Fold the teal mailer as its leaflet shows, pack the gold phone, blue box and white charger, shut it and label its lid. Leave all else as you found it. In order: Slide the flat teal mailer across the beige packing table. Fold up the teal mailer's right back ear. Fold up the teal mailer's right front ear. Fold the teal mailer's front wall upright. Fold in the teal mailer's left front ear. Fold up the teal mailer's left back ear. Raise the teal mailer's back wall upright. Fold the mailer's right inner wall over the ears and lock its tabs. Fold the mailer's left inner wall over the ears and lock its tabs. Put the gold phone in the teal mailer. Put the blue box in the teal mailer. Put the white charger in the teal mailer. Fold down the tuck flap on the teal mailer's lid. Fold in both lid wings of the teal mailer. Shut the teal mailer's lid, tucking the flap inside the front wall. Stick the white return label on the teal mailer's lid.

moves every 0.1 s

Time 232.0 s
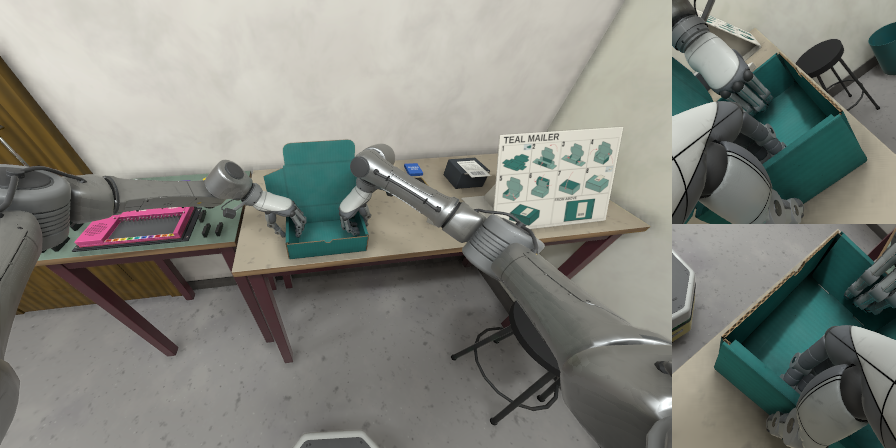C543 R518639386531595507408532476005t517542633i524563633m507563633r489560630e578591324 L462636378510600502401510488028t516465634i525421636m507421636r489424632e386558312

Rt493535482 L499502499500500498500t500497500r500501500
Rt493535482 L498501499500500495500t500497500
Rt493535482 L498501499501499493500t500497500r500501500
Rt493535482i499487496 L498501499501499492500t500497500r500501500
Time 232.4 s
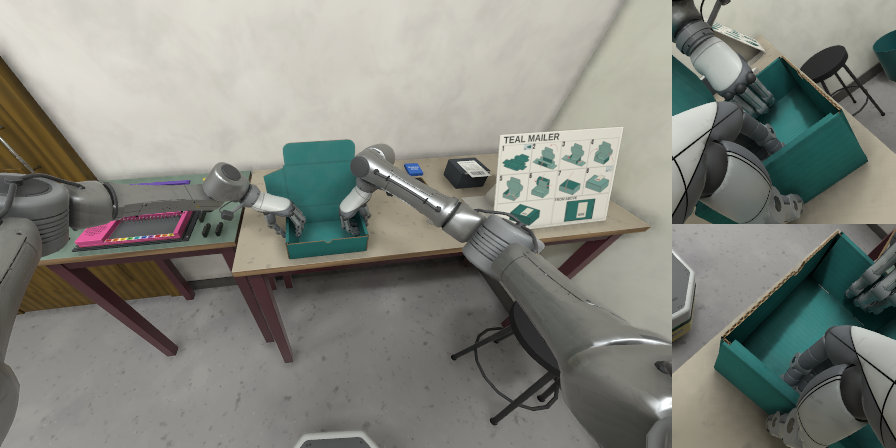C543 R518639386531595507408532476005t517542634i524563633m507563633r489560630e578591324 L462636378516599502402516488025t517462634i525421636m507421636r489423632e384561310

Rt493535482 L497500499501500492500t500497500
Rt493535482 L497500499501500493500t500497500
Rt493535482i498488496 L498500499501500493500t500497500
Rt493535482 L498499499501500493500t500499499i500505499m500502499r500502499
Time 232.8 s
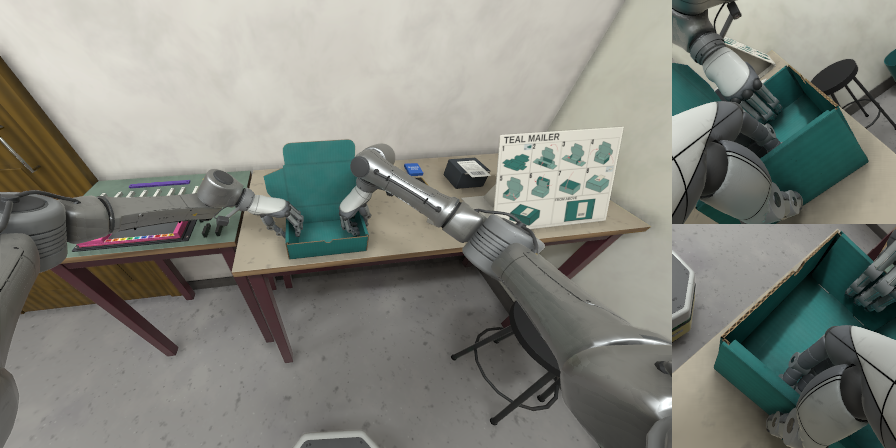C543 R518639386531595507408532476005t517542633i525563633m507563633r489560630e578591323 L461636378526597504404526488022t517459635i525421636m507421636r489422632e381567307

Rt493535482 L498499499501500492500t501484494i499514497m500507498r500504499
Rt493535482 L498499499501500492500t503471486i498521494m499511497r500506498
Rt493535482 L499499499500500494500t504466481i497524492m499512496r500507498
Rt493535482 Lt504467482
